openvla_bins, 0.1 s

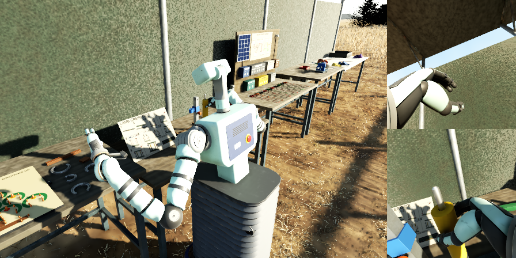R 85 -172 1735, -81 59 -2, -29 -37 88, 39, tips 13 11 105, 21 62 105, 5 64 105. L -414 31 992, -41 -16 90, 42 84 34, 33, tips 13 -17 104, 20 -62 105, 6 -62 105. Base. Camera 883, -2 -91 -41

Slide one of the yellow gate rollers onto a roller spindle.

128 128 128 128 128 128 165 128 124 128 128 135 128 128 133 129 128 128 128 128 128 128 104 128 128 128 128 128 128 128 128 128 128 128 128
